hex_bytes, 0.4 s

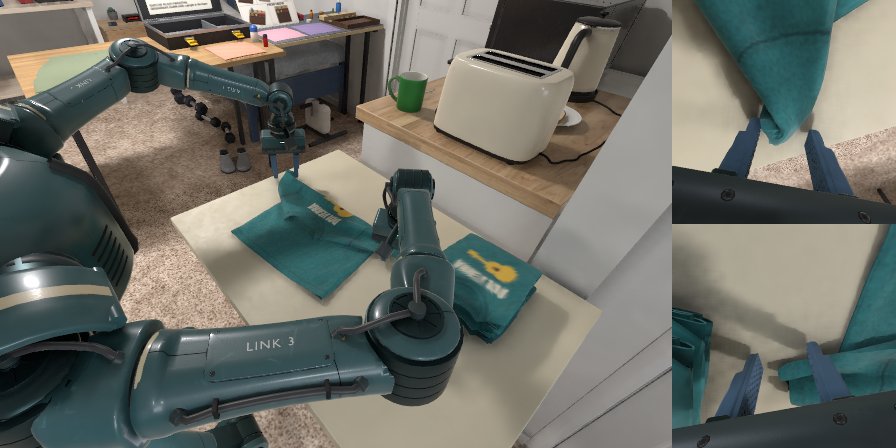R 148 531 489, 6 99 16, -95 1 32, 45. L -124 529 800, 0 100 0, -99 0 -12, 45. Base. Camera 553, 2 67 74, 100 -3 0

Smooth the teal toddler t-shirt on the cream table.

7FB80872C800800800967808826727800800800978800800800
